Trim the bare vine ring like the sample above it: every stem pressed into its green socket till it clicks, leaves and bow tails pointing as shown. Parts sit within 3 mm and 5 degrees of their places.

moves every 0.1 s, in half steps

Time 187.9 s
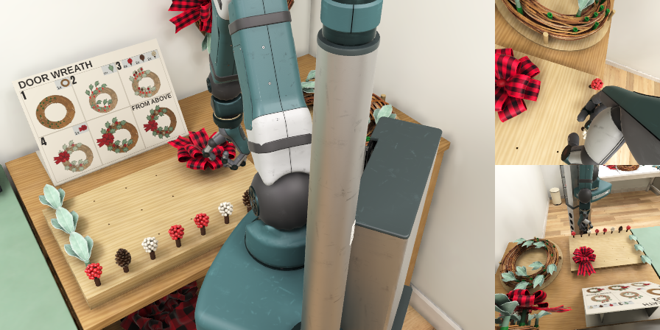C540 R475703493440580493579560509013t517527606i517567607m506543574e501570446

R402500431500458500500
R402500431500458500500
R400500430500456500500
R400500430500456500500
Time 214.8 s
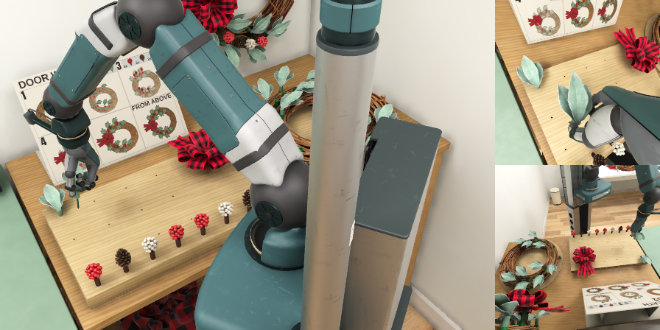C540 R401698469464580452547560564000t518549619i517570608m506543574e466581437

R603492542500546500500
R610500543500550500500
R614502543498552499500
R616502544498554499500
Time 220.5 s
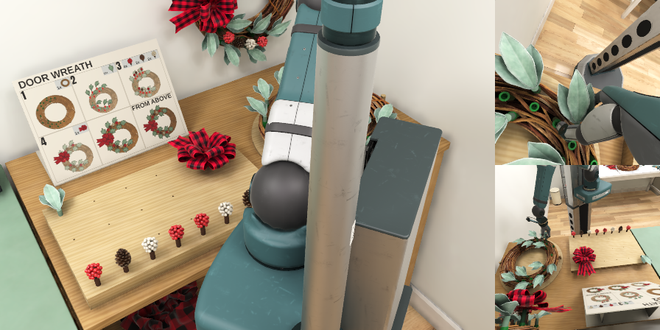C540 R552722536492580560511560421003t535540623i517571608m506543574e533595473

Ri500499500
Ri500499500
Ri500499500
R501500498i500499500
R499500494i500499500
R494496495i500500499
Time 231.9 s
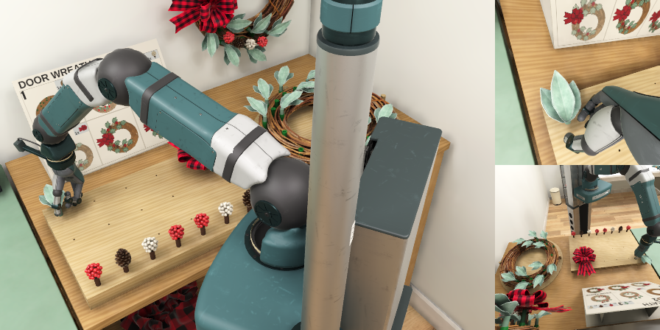C540 R380729486474580446536560571007t516533623i517567607m506543574e446617452

R483506500
R483502500500498500500t500499500
R490500500
R497500500t500499500
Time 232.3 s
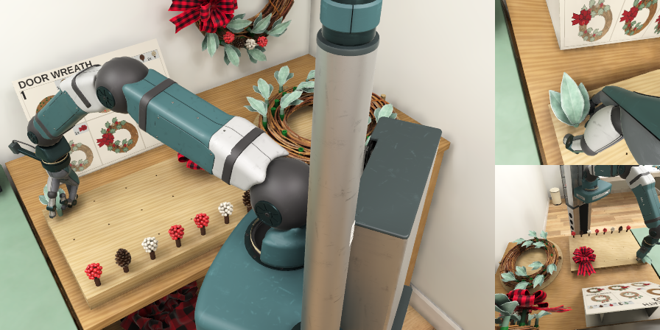C540 R377730486474580446535560572008t515532624i517567607m506543574e445621451

hold
hold
Rt500491500
Rt500507500
Rt502521496
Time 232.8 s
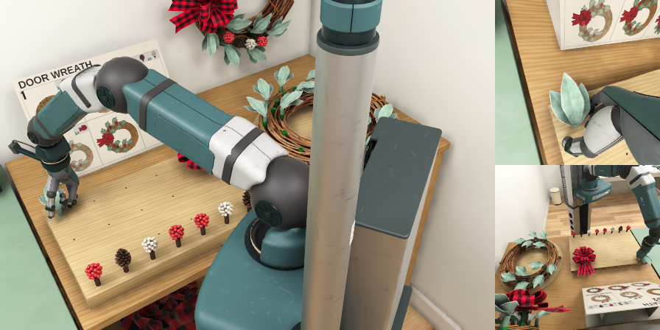C540 R377730486474580446535560572009t515531624i517567607m506543574e445621451

hold
hold
hold
Rt502508496
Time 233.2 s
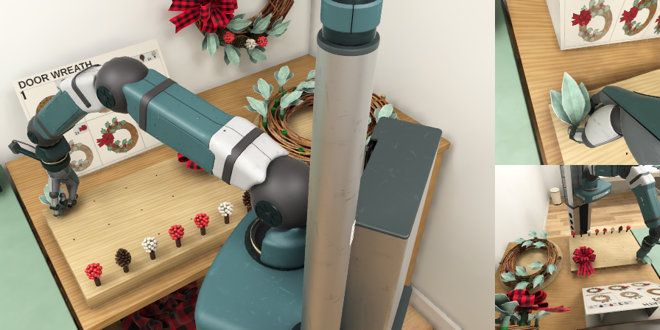C540 R377730486474580446535560572000t516547621i517568607m506543574e445620451

R500500503
Rt502507496
hold
Rt502507496
Rt502508496
hold
R499492502
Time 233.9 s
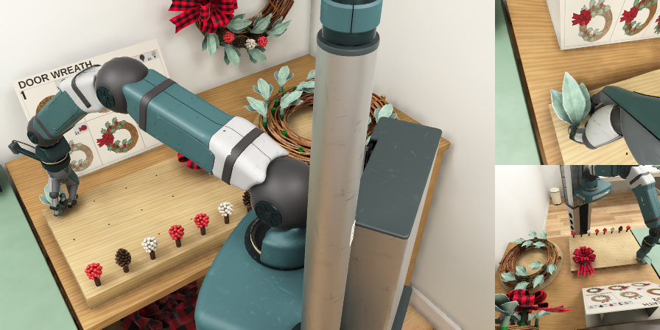C540 R377730485474580446535560572000t517547621i517568607m506543574e445621451

R498484499
R498470499
R499460502t501505499
R500460500t502508496
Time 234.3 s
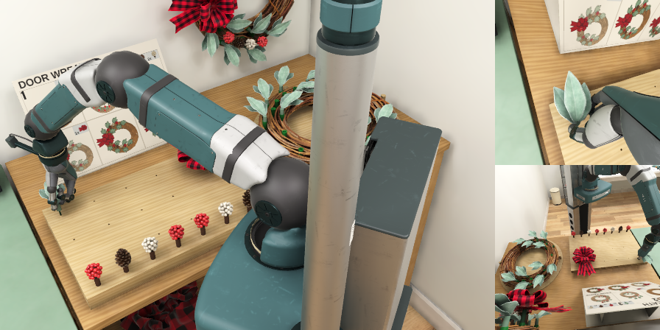C540 R377725486474580446535560572000t517548620i517570608m506543574e446617451

R500462497
R500448497t501506497
R502428501t501505497
R514416505500494500500
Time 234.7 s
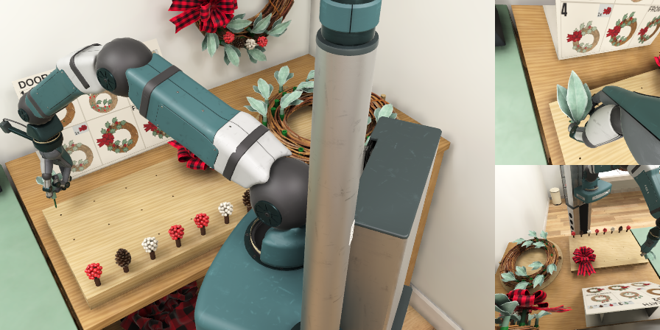C540 R377713485474580446535560572000t518549620i517570608m506543574e448609449

R529416511500484500500
R552432520500468500500
R575456530498454499500
R590478536498444499500
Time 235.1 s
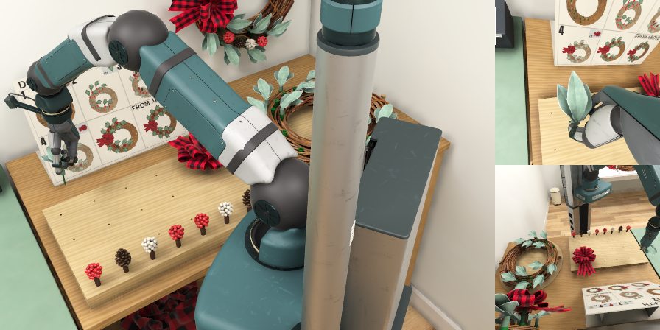C540 R388698489486580442518560578000t518549620i517570608m506543574e456598449

R598494539500438500500
R604500541500434500500
R608500541498432499500
R609500540498432499500
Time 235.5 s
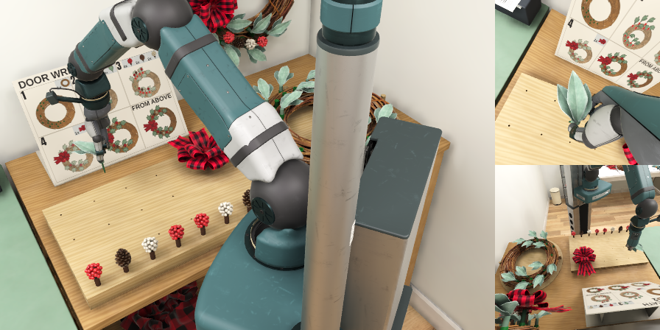C540 R412697498515580442479560577000t518549620i517570608m506543574e466591454

R611500538500432500500
R612500537500432500500
R611500538500432500500
R611502538498430499500
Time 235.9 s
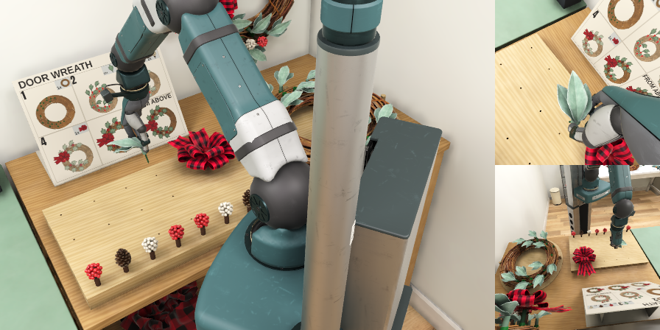C540 R438697507542580457444560557000t518549620i517570608m506543574e477587457

R610500535498430499500
R613500535500432500500
R613500535500432500500
R614500533500430500500
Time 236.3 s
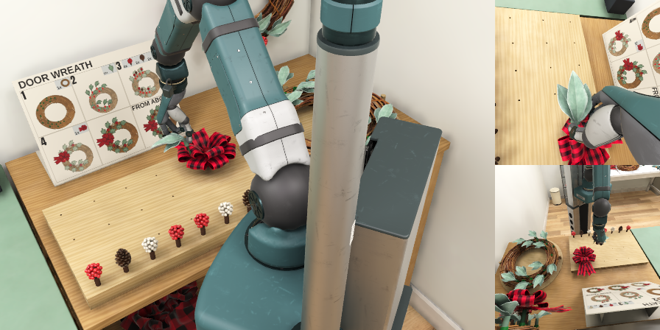C540 R463698516558580484423560522000t518549620i517570608m506543574e487583459

R616500534500430500500
R616500534498432499500
R615500536498432499500
R616500537500430500500
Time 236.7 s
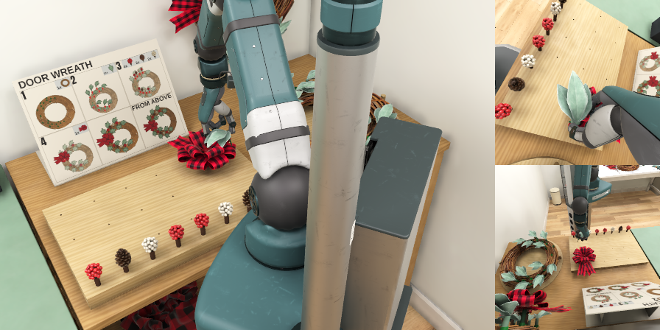C540 R489698525558580515423560480000t518549620i517570608m506543574e498581461

R617500536500430500500
R620500535500432500500
R617500536500432500500
R609504534500438500500
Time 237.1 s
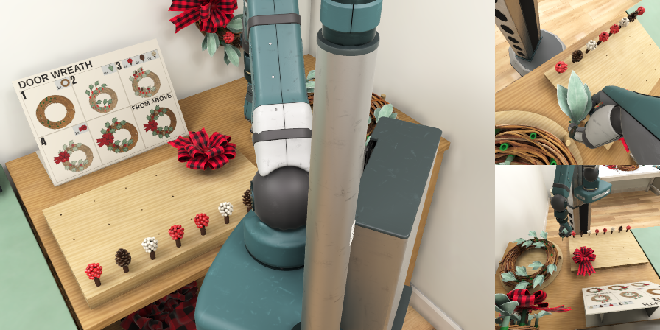C540 R515698533543580542443560444000t518549620i517570608m506543574e510581463

R595510529500446500500
R571534524500458500500
R549558518500472500500
R523560509500486500500
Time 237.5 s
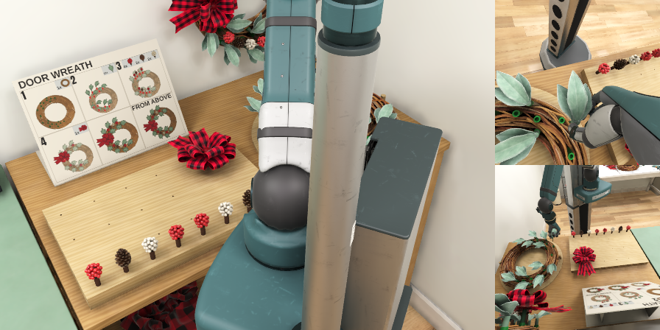C540 R531705539527580553464560428000t518549620i517570608m506543574e518586468

R508546503
R498524499
hold
hold
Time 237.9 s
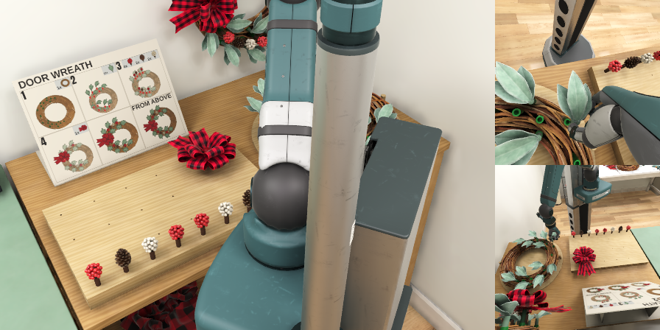C540 R532712539526580554465560428000t518549620i517570608m506543574e519590471

R500500500
R500502500500498500500
R500508503500490500500
R498516506503484500500
R499520504503488500500
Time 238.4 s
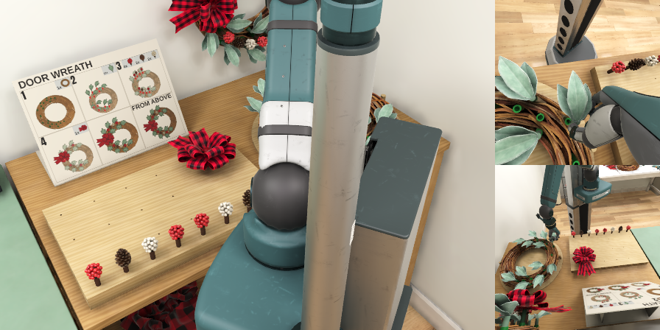C540 R531713540523580556470561426000t518549620i517570608m506543574e519591472

R499520502500494500500
R500518503
R501518506
R500520507
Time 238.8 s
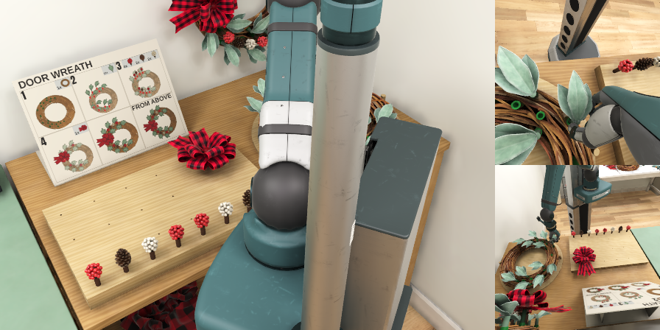C540 R531718541521580557472560425000t518549620i517570608m506543574e519594474

R499518509
R500518510
R501516508
R502510504
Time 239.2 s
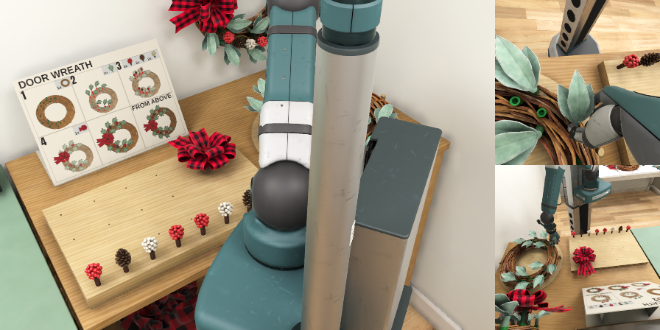C540 R531721543521580556472560425000t518549620i517570607m506543574e519597477

Rt499505499
Rt502509495
R499500502
Rt504493503i500499500
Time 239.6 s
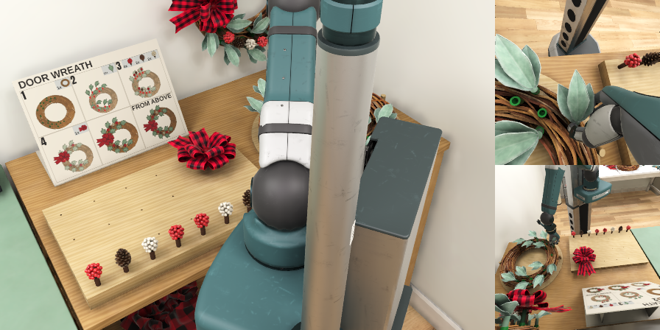C540 R531722543521580557472560425000t519549620i517570607m506543574e520597477

Rt502484506
Rt501475507
Rt502484504i500499500
Rt501498501i500499500
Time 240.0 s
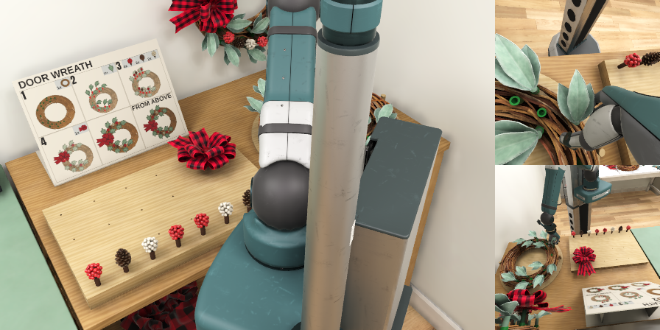C540 R531722543521580557472560425013t521529626i517570607m506543574e519597477

Rt501507499i500499500
R502502501i500499500
Rt500505499i500499500
Ri500499500
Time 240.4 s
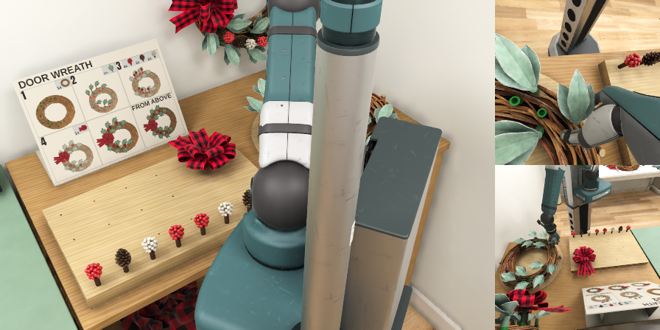C540 R531722543521580557472560425006t522536625i517570607m506543574e520597477

R500500503i500499500
Ri500499500
Ri500499500
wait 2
R498500499
R497500498
R493498500
R489492502t498501500
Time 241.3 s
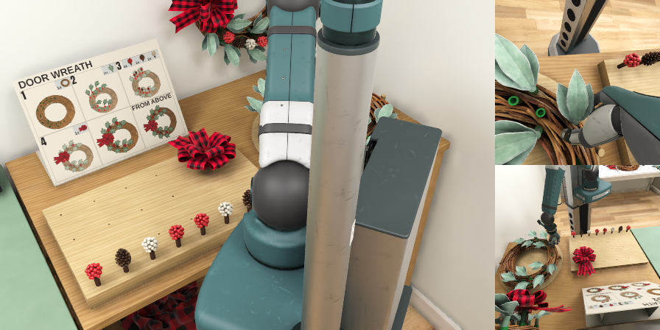C540 R531722543521580557472561426005t522536625i517570607m506543574e519597477

R486488499t496503499i500501500
R486488495498506499500t495504499
R491490491500530500500t496503499
R498492489500556500500t497502499
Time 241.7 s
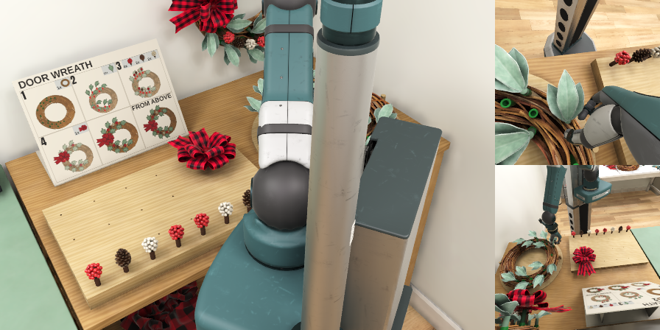C540 R528719542527580554465560429002t517540624i517570607m506543574e517595476

R501496488500568500500
R503500490500566500500
R502500494500542500500
hold
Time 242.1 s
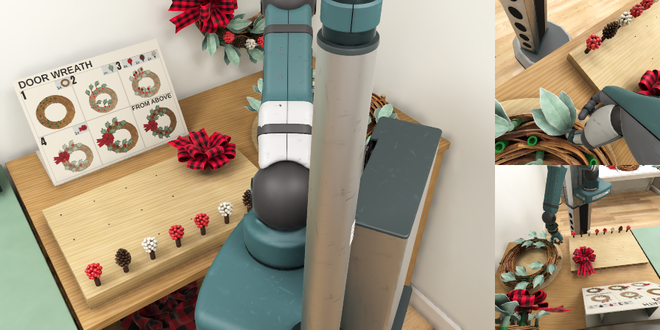C540 R529719539547580538438560450001t516541624i517570607m506543574e517595476

hold
hold
R502504501498500499500
R503506500
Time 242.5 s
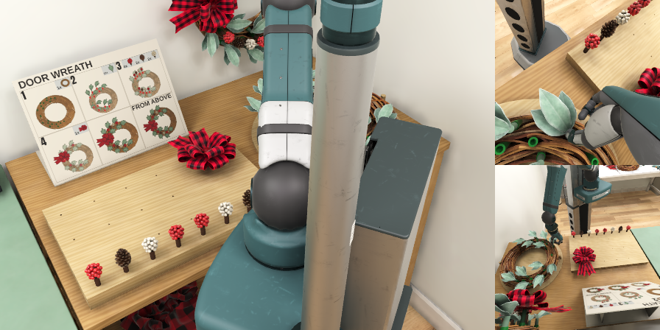C540 R530719539547580537437560451001t516541624i517570607m506543574e517596476

R501510498500502500500
R501516498
R500520500t501504498
R500524500
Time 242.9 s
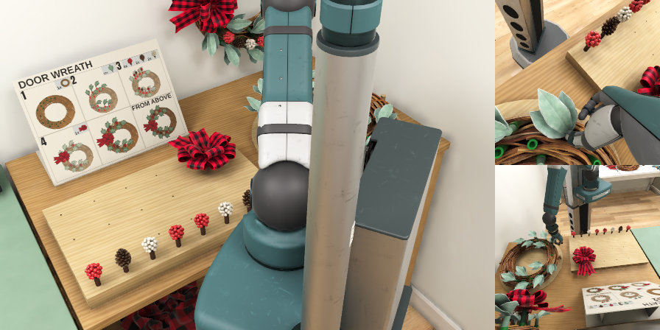C540 R529721539548580537437561452004t515538624i517570607m506543574e517597477

R503530500t502506497
R503534500
R504532501
hold
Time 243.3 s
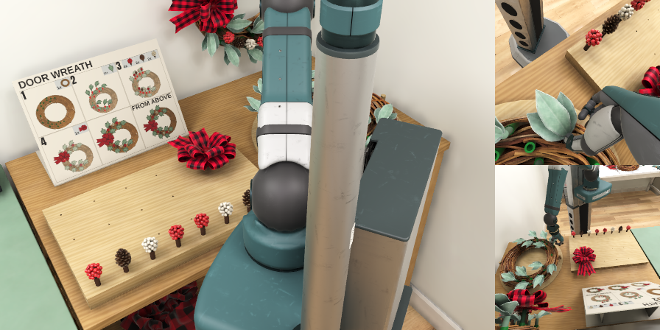C540 R529722538548579538437561452009t515533623i517570607m506543574e517598477

hold
R508508503t502512498
R508488503
R504478505
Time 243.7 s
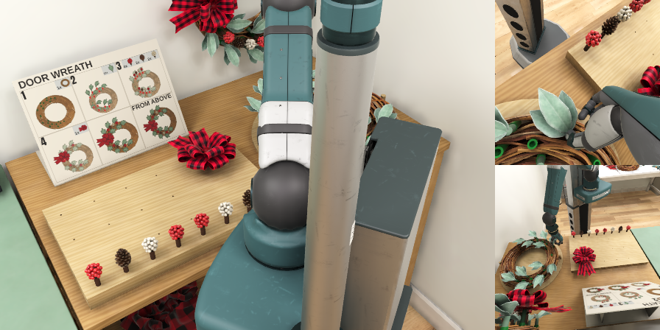C540 R530721539548580537437560451001t516541622i517570607m506543574e517597476

R495468504t501506498
R492460504
R495460504t496502499
R498460503t494502499
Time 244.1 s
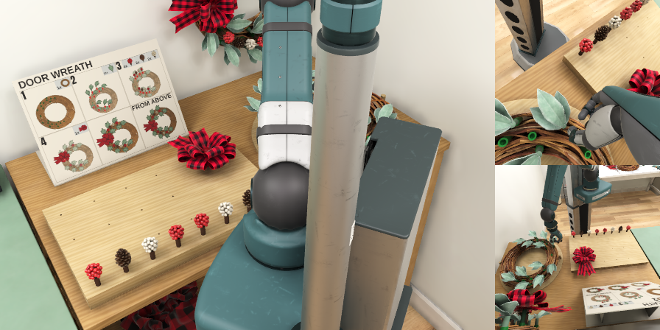C540 R528712540548580537437560451000t515545621i517570607m506543574e516593474

R499458502t494501499
R500454500
R500452500t498500500
R500452500
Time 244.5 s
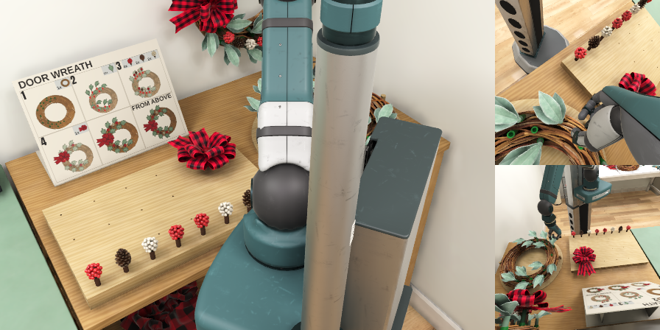C540 R528702540548580537437560451000t510546620i517570607m506543574e516588469

R500458500
R500474500
hold
hold
hold
